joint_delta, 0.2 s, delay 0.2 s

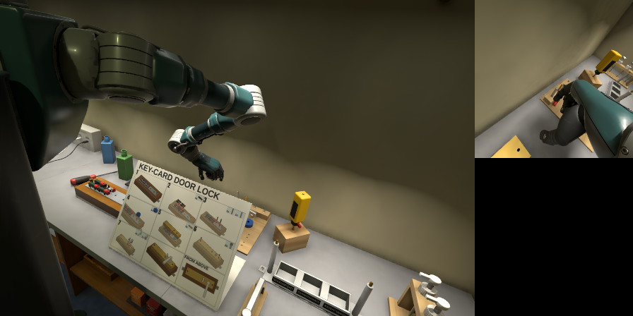R joints 66 56 -109 99 -139 93 -10, 449 -379 132, 22 -15 -96, -27 -96 9, 43, tips 15 7 124, 15 86 125, 6 44 74, -10 40 66, -22 39 60. Torso joints 904. Base. Camera -395 -277 637, 88 -21 -42, -18 -98 11

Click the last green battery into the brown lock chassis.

R426566502461488408594499t500500500i500500500m500500499r500500500l500500500 B500500500
